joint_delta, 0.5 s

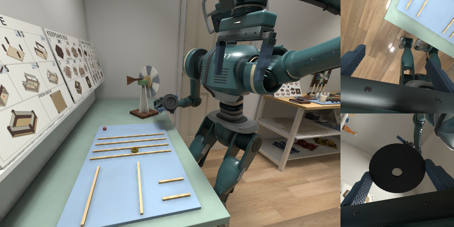R joints -26 21 10 118 133 -82 -52, 262 -152 971, 11 94 34, -81 -11 57, 94. L joints 142 67 -107 115 -58 109 -129, 331 301 1177, 0 -1 -100, 0 -100 1, 110. Torso joints 395. Base. Camera 665 569 1209, -46 -82 -34, -88 48 4

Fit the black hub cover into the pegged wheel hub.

R315411744427586404294491 B500500500
